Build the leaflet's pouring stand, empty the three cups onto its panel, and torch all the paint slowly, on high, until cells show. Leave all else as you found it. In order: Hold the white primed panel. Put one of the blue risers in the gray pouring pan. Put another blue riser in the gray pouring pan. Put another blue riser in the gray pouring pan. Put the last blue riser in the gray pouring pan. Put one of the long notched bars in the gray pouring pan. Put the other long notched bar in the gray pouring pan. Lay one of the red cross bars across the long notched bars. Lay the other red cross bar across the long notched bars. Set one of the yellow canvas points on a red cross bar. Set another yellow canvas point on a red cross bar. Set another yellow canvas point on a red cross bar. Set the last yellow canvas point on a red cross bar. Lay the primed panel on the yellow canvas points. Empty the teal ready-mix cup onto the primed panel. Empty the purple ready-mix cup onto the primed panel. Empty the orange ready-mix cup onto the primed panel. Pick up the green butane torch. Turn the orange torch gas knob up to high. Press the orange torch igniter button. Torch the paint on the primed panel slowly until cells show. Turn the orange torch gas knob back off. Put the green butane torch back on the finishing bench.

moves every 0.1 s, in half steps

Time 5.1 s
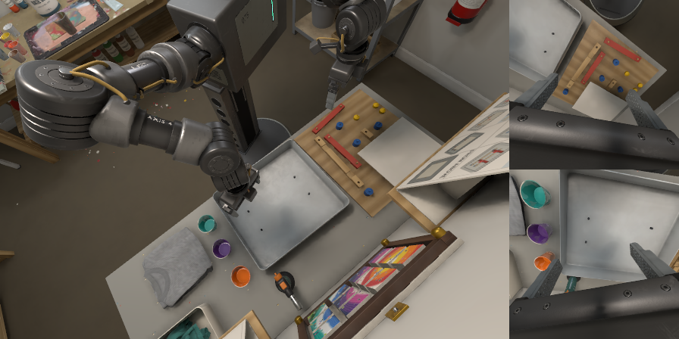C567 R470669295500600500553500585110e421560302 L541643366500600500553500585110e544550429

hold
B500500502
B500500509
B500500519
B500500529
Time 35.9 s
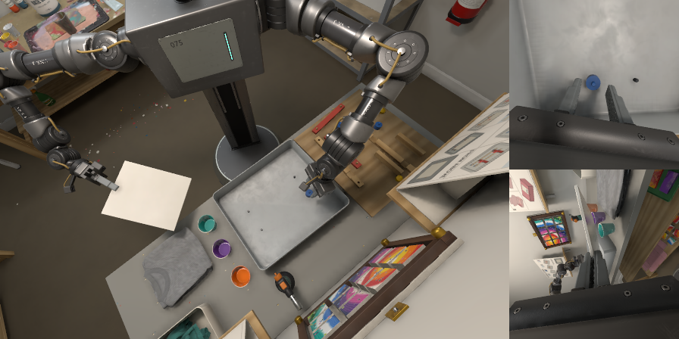C567 R350680309584531455468595507003e282609384 L522714312477597490462500593040e570610360

L544432546504510490500e524442534
L566468566504510490500e548480558
L580496580504510490500e554504568
L584504582504510490500e556504574
L582508580504510492500e552514578
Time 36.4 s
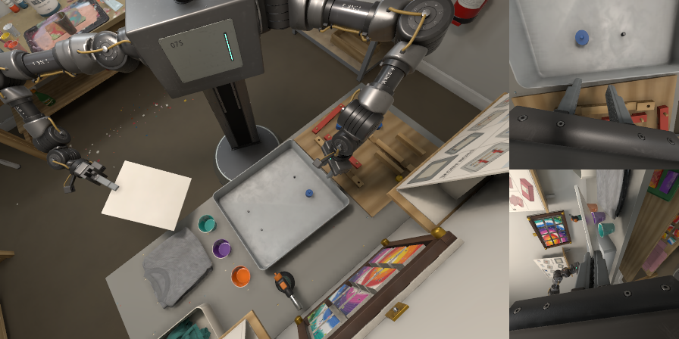C567 R350680309584531455468595507003e282609384 L540703329486599495471500596040e581603376

L578514580504510492500e548522580
L578522582504510490500e542528578
L580524578502510490500e536528578
L580532576502508490500
L578534578502508490500
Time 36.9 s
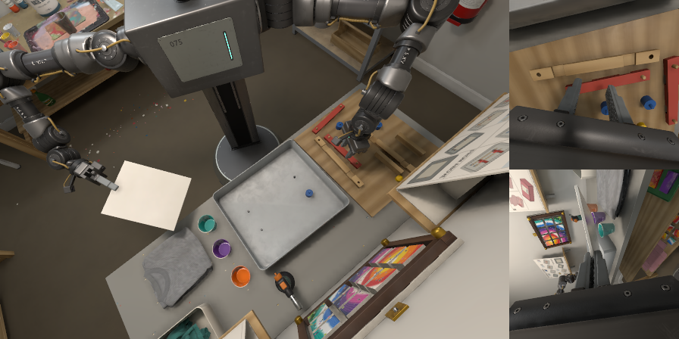C567 R350680309584531455468595507003e282609384 L560709350494600499480500598040e592610397

L568528570502508490500e522528574
L560524560502508492500
L546518544502506494500
L530510528500504496500
L516506514
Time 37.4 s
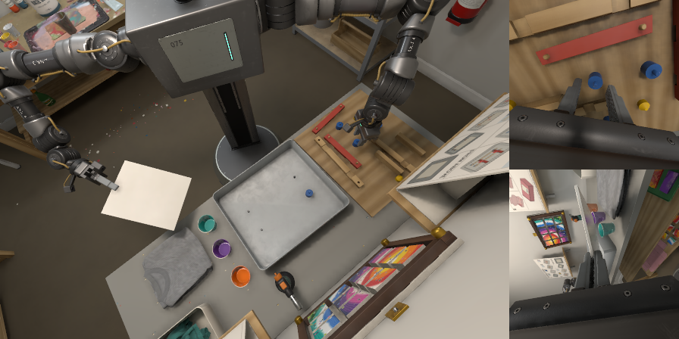C567 R350680309584531455468595507003e282609384 L574714364499600500486500599040e596615412

L506502506
hold
hold
hold
L500516498
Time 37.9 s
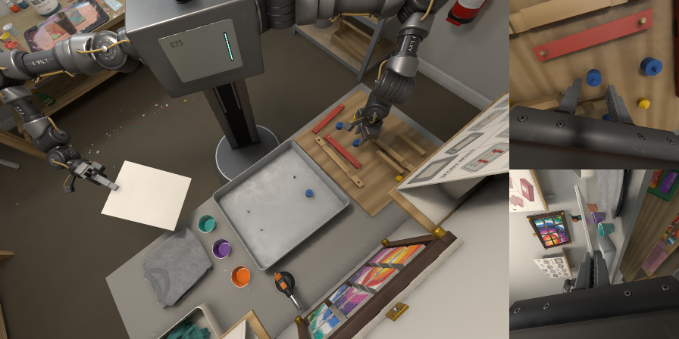C567 R350680309584531455468595507003e282609384 L575715365500600500486500599040e596615413

L500530498
L500542500
L500542500
L500538500
L500526500
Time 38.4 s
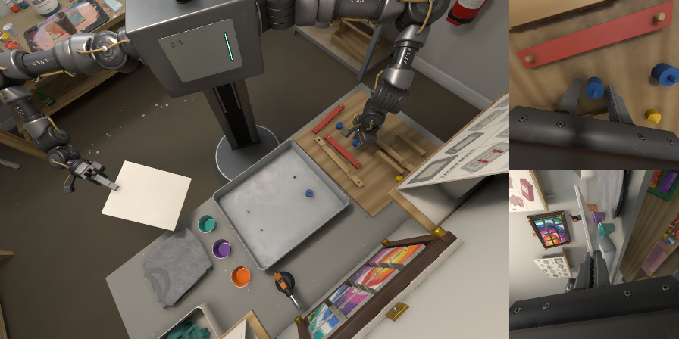C567 R350680309584531455468595507003e282609384 L575725365500600500486500599040e595619410

L500514500
L500504500
hold
L500500502500500500460
hold
hold
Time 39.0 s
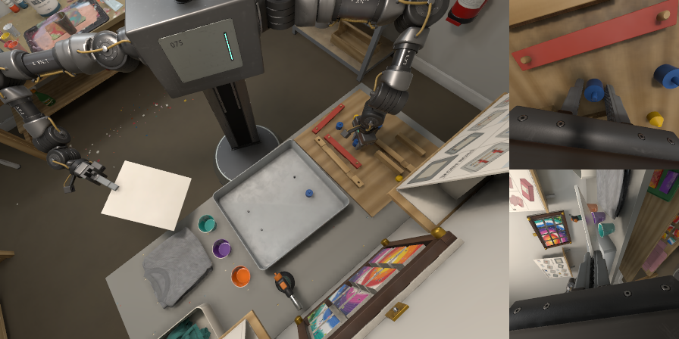C567 R350680309584531455468595507003e282609384 L575726365500600500486500599028e595620409

hold
hold
hold
L500496500
L500484500
L496466498
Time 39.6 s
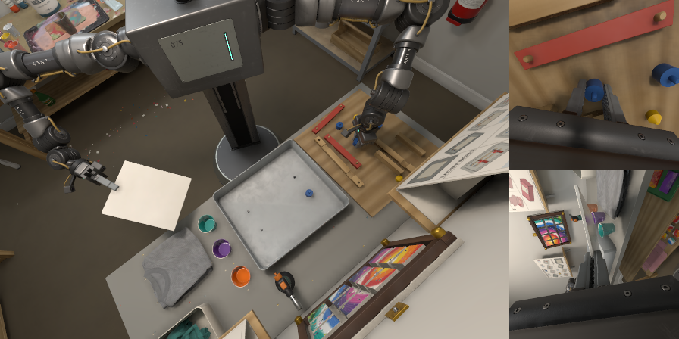C567 R350680309584531455468595507003e282609384 L575724365500600500486500599027e595619410

L480444490500496500500
L460432478500492500500
L436440462502486500500
L418456450502484500500e478474418
L410466446500482500500
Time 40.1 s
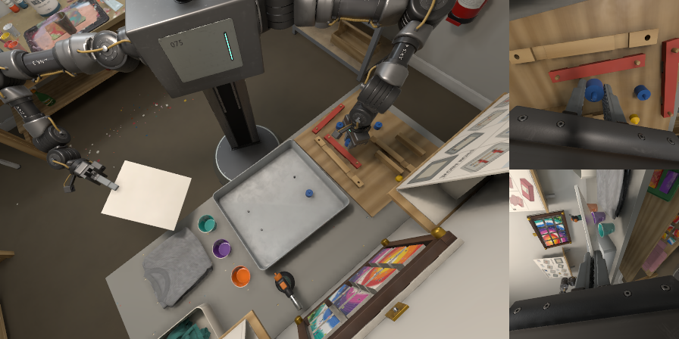C567 R350680309584531455468595507003e282609384 L563711358500600500477500597027e594613401

L408468446500482500500
L406470446500480500500
L408474446500480500500
L406482446500480500500
L404488444500482500500e434488402
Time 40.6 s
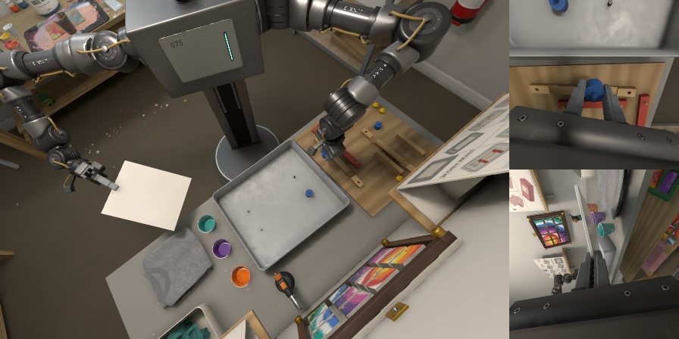C567 R350680309584531455468595507003e282609384 L536703342501600500459500591027e582610376

L404496444500482500500e428494406
L406500442500480502500e426502416
L406508444500480502500e424508422
L406514444500482500500
L406522446498482500500
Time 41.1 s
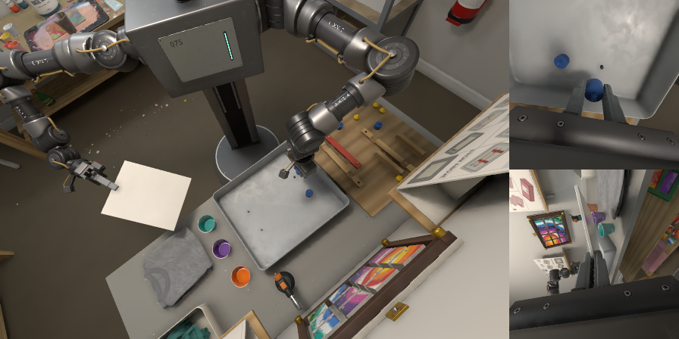C567 R350680309584531455468595507003e282608384 L513705328500600501446500584027e562610353

L408526446498480500500
L408526446498480500500
L408526446500482500500
L408526446500482500500
L410526446498482500500
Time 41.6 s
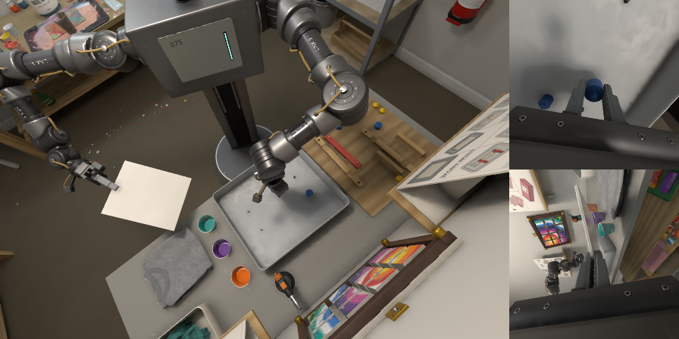C567 R350680309584532455468595507003e282609384 L487712312501600501430500572027e537618339

L410526446498482500500
L412524448498482502500
L422520454498484502500
L438518464498488500500
L458512474498492500500
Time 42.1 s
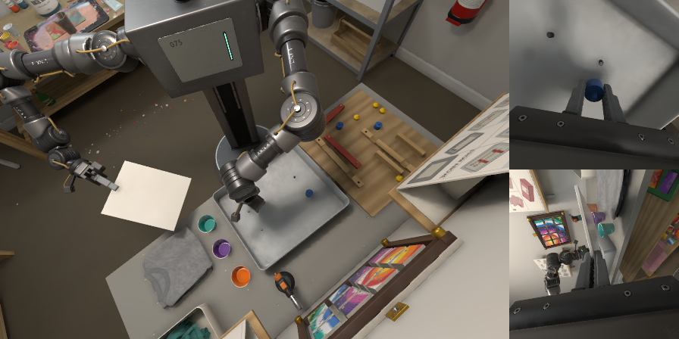C567 R350680309584531455468595507003e282609384 L467718300500600500421500562027e513624333

L476506484498494500500
L490502494
hold
hold
L494506492
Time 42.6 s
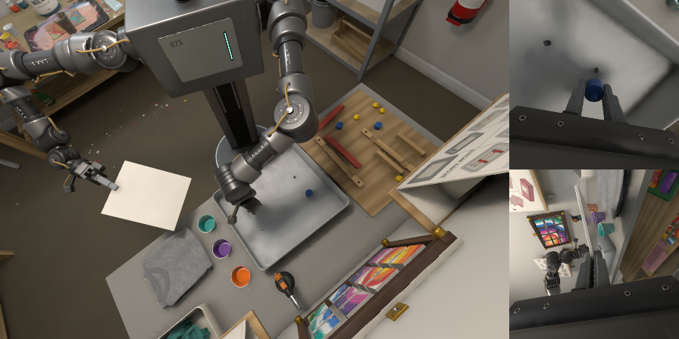C567 R350680309584531455468595507003e282609384 L464719299500600500420500560027e508625333

L488514482
L486520482
L490522486
L496524494
L500524500
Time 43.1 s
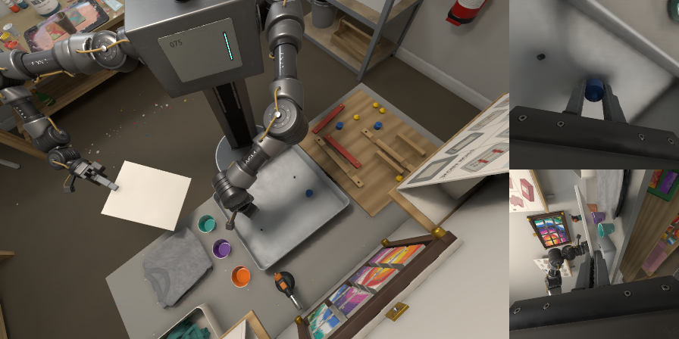C567 R350680309584531455468595507003e282609384 L462724296500600500420500560027e502629333

L502522502
L500518500
L500510500
L500504500
hold
hold
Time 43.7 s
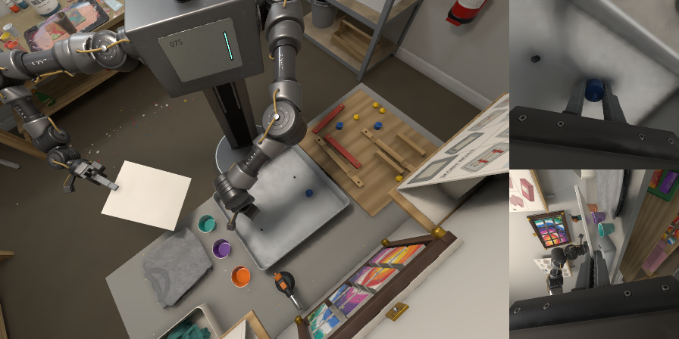C567 R350680309584531455468595507003e282609384 L462727296500600500420500560027e501631334

L500502500500500500514
hold
hold
hold
L502490502
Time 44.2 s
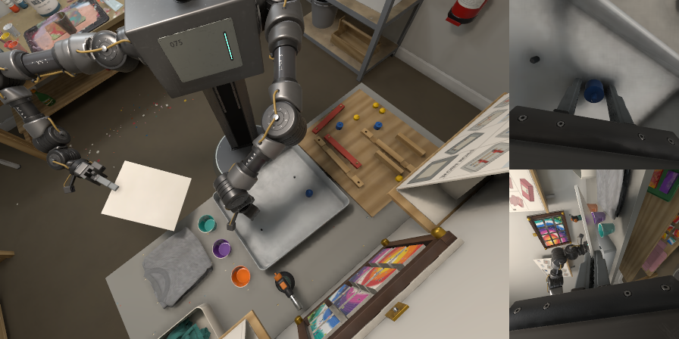C567 R350680309584531455468595507003e282609384 L462728296500600500420500560041e501631334

L502476502
L512456506
L530440518
L554440534
L576456548500498500500e598450506
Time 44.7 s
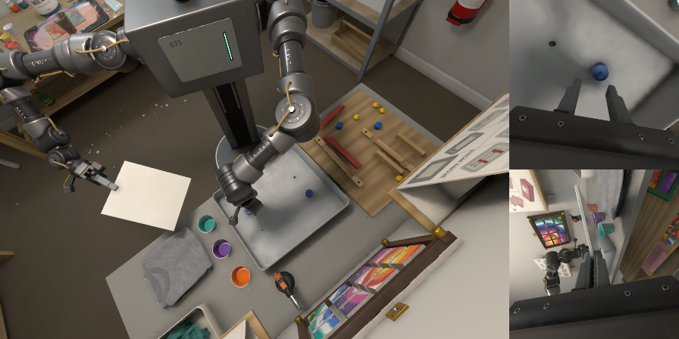C567 R350680309584531455468595507003e282609384 L466718298500600499420501560041e512623333

L590472556e602454512
L592478558502498500500e602462522
L592478558
L592478560502498500500
L592478560
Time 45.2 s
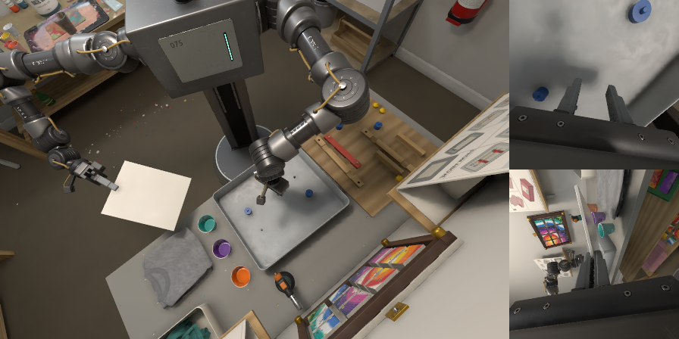C567 R350680309584531455468595507003e282609384 L489710313500600499419501559041e539614340

L592478558502498500500
L592478558
L590480558500498500500
L592482560
L592486560502498500500e582484572
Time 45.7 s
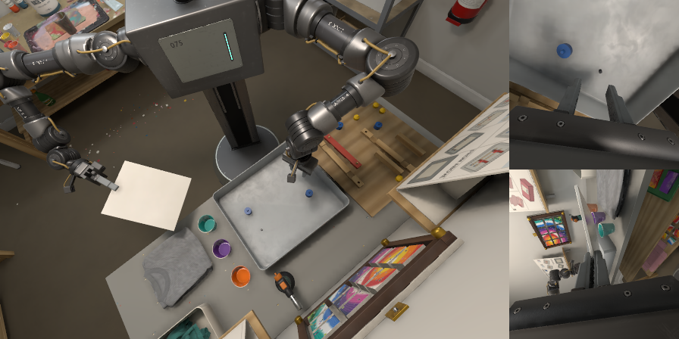C567 R350680309584531455468595507003e282609384 L512705328500600499418500558041e564610355

L592490558e576486576
L592496558502498500500e574490582
L592500558500498500500
L594506560
L594512560
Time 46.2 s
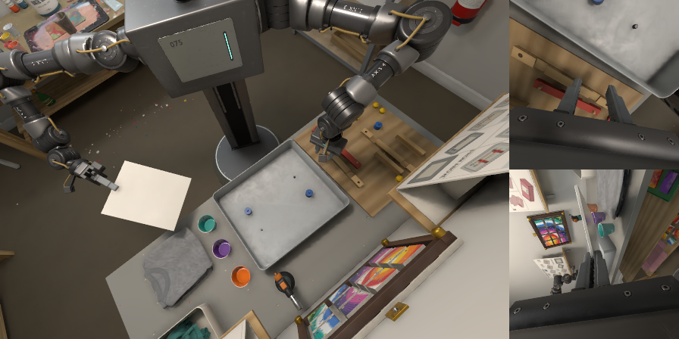C567 R350680309584531455468595507003e282609384 L537703344500600500417500556041e583609378

L592514558500498500500
L590516558
L590518558502498498500
L592518558500498498500
L592518558500498500500
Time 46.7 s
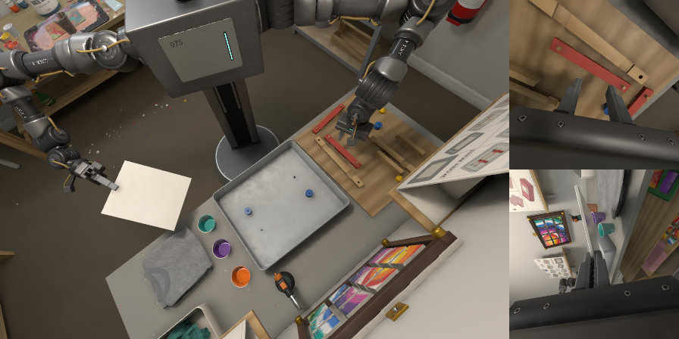C567 R350680309584531455468595507003e282609384 L563708360500600500417500555041e595613405

L592518560500498500500
L592518558
L592516558500498498500
L590516556
L582516552500498500500
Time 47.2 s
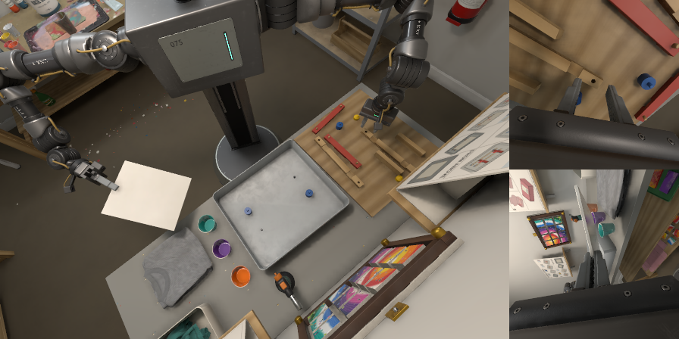C567 R350680309584531455468595507003e282609384 L587712376500600500416500554041e597616429

L568514544500498500500
L550510532
L532506522
L518502512
hold
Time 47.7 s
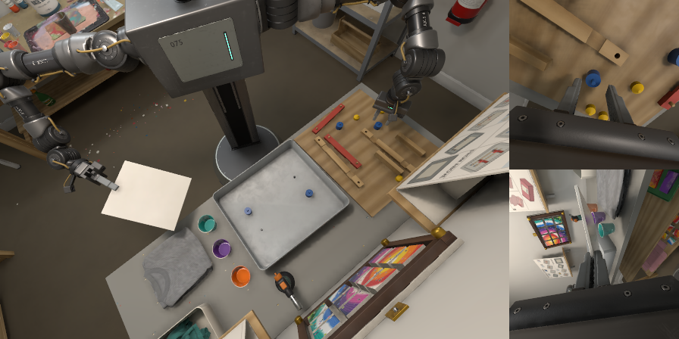C567 R350680309584531455468595507003e282609384 L599715384500600500415500553041e597617437

hold
hold
L500516500
L500532500
L500542500
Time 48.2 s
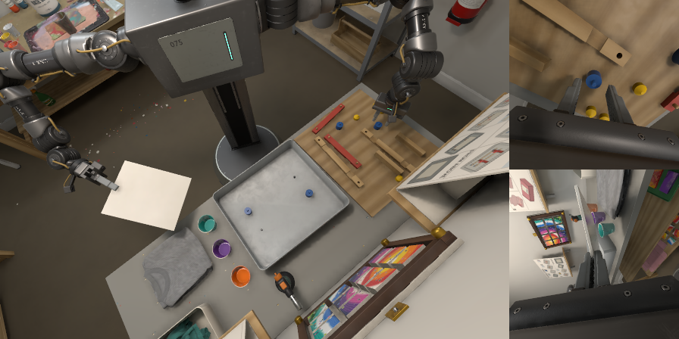C567 R350680309584531455468595507003e282609384 L599718384500600500415500553041e597618436

L500542500
L500536500
L500528500
L500514500
L500504500500500500460
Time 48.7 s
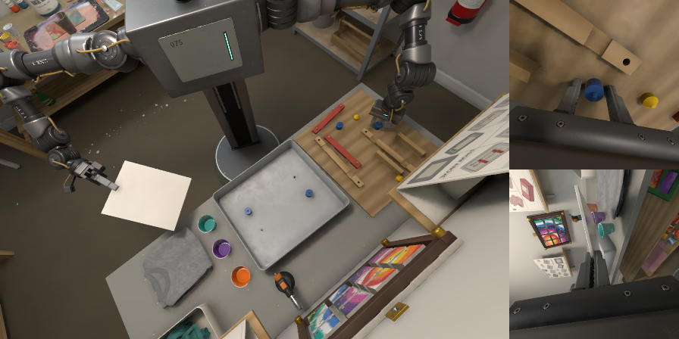C567 R350680309584531455468595507003e282609384 L599726384500600500415500553041e597619432

hold
hold
hold
L500498500
L500484500
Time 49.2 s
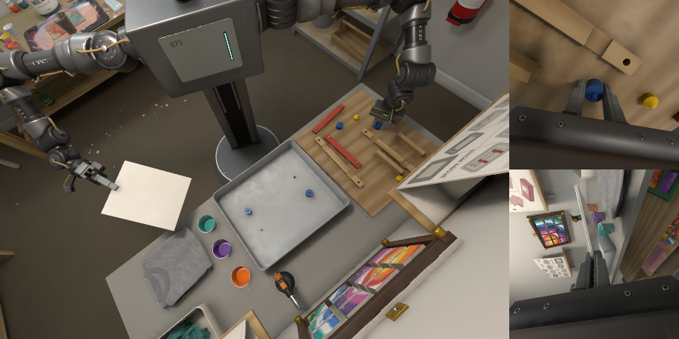C567 R350680309584531455468595507003e282609384 L599726384500600500415500553027e597619432

L496466498
L478446488500508500500
L456436474500518500500
L432450458500528500500
L414470446500534500500
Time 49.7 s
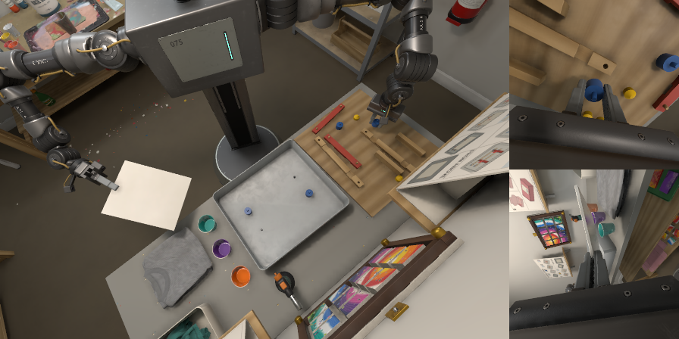C567 R350680309584531455468595507003e282609384 L591714379500600500422500563027e597617432

L406480440502536500500
L404482438500538500500
L404480440500538502500e492488404
L404480442500536502500e486484400
L406480440500536500500e480486396
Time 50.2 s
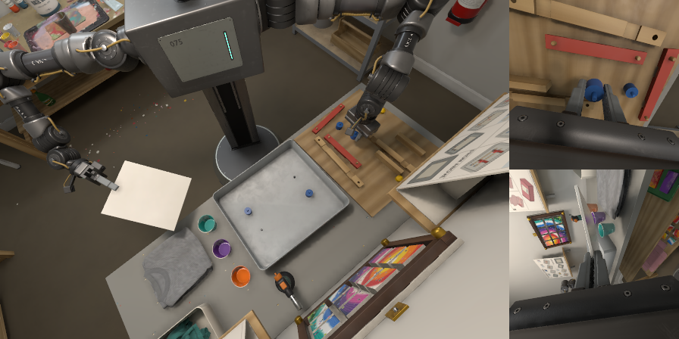C567 R350680309584531455468595507003e282608384 L569709364500600500444500583027e595615409

L406480440500538500500e472486394
L406480440500538502500
L404480440500536502500
L406486442500536500500
L404490442500538500500e434474390
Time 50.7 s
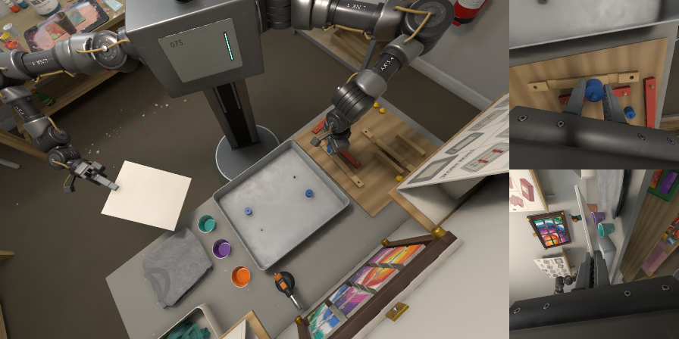C567 R350680309584531455468595507003e282609384 L544704349500600500475500597027e585612381

L406494442500538500500e428470396
L406500440500538500500e424488404
L412524444500540502500e424516416
L424548452500540502500e434528430
L450560466498534502500e450542454
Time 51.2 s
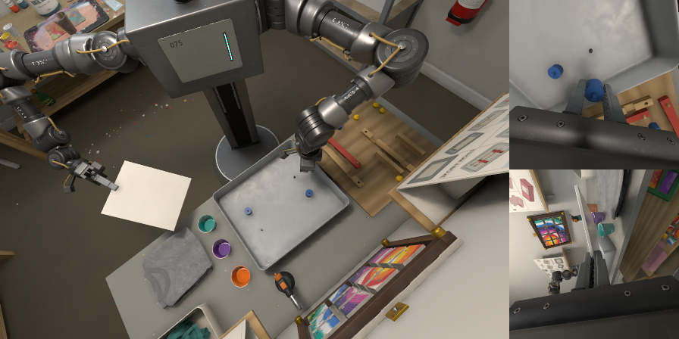C567 R350680309584531455468595507003e282609384 L518708332500600501514499599027e566611357

Re500500500 L468562480498528500500e468554472
L486550492498518500500
L494532496498510500500
L498514498500504500500
L498504500500502500500
